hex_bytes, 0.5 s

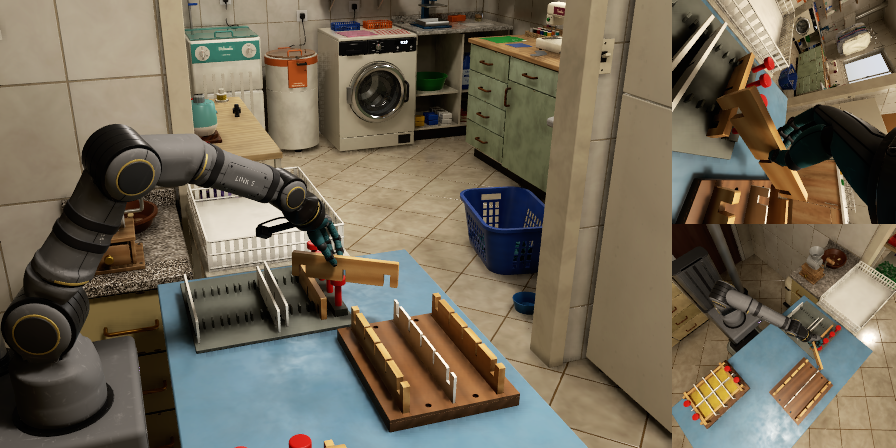R -13 601 1256, 38 92 -6, 23 -3 97, 8, tips 13 29 105, 21 49 106, 5 50 106. Base. Camera 752, -1 39 92, 100 2 0

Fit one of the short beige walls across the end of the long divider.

4896C999D6518023C3FFF800800800800800800800800800800800800
